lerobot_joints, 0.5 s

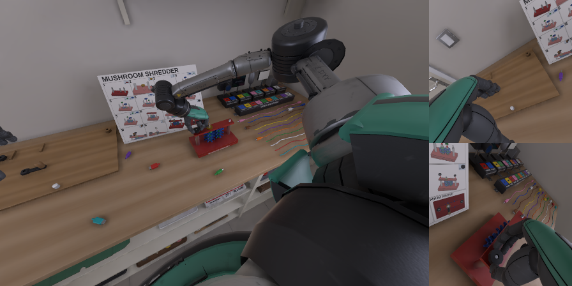R joints 106 42 -119 102 -106 98 -37, 474 -263 122, 0 0 -100, 9 -100 0, 23, tips 14 28 124, 24 67 125, 6 66 124, -10 40 65, -21 39 58. L joints 54 41 -30 118 45 -105 42, 486 190 279, 0 0 -100, -100 0 0, 96, tips 15 12 123, 21 -106 124, 4 -106 125, -13 -107 122, -28 -104 102. Torso joints 347. Base. Head -37 46. Camera 79 -48 523, 53 -42 -74, -60 -80 2
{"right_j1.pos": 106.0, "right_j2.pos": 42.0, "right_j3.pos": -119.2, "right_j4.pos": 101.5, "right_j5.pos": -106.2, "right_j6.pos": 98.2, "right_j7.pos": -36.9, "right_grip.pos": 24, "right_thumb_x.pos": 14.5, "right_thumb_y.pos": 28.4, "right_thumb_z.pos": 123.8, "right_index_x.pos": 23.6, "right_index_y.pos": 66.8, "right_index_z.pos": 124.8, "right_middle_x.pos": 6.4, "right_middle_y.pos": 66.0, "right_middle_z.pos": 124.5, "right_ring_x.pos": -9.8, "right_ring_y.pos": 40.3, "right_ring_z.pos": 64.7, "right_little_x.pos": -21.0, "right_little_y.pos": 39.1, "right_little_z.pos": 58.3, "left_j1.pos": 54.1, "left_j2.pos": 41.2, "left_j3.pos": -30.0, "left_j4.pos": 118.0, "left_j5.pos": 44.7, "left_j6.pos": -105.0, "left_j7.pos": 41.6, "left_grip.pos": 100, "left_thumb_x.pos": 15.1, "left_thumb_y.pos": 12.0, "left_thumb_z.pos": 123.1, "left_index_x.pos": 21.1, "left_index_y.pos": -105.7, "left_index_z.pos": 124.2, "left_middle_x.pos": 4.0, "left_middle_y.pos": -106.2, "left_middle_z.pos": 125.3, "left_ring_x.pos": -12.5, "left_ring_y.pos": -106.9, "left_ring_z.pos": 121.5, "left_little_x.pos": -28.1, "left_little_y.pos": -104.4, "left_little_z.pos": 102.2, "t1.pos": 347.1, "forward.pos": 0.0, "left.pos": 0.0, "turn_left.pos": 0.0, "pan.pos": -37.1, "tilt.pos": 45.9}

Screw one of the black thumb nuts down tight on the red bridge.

{"right_j1.pos": 97.0, "right_j2.pos": 31.2, "right_j3.pos": -112.8, "right_j4.pos": 69.2, "right_j5.pos": -76.5, "right_j6.pos": 109.8, "right_j7.pos": 2.8, "right_grip.pos": 6, "right_thumb_x.pos": 17.0, "right_thumb_y.pos": 37.5, "right_thumb_z.pos": 122.2, "right_index_x.pos": 22.4, "right_index_y.pos": 60.9, "right_index_z.pos": 123.9, "right_middle_x.pos": 5.9, "right_middle_y.pos": 61.1, "right_middle_z.pos": 123.4, "right_ring_x.pos": -9.7, "right_ring_y.pos": 40.1, "right_ring_z.pos": 58.8, "right_little_x.pos": -20.6, "right_little_y.pos": 39.2, "right_little_z.pos": 53.7, "left_j1.pos": 53.3, "left_j2.pos": 41.4, "left_j3.pos": -30.1, "left_j4.pos": 117.9, "left_j5.pos": 44.5, "left_j6.pos": -104.3, "left_j7.pos": 41.5, "left_grip.pos": 100, "left_thumb_x.pos": 15.0, "left_thumb_y.pos": 12.0, "left_thumb_z.pos": 123.1, "left_index_x.pos": 21.1, "left_index_y.pos": -105.6, "left_index_z.pos": 124.2, "left_middle_x.pos": 4.0, "left_middle_y.pos": -106.2, "left_middle_z.pos": 125.3, "left_ring_x.pos": -12.6, "left_ring_y.pos": -106.9, "left_ring_z.pos": 121.5, "left_little_x.pos": -28.1, "left_little_y.pos": -104.4, "left_little_z.pos": 102.2, "t1.pos": 351.4, "forward.pos": 0.0, "left.pos": 0.0, "turn_left.pos": 0.0, "pan.pos": -37.2, "tilt.pos": 45.8}
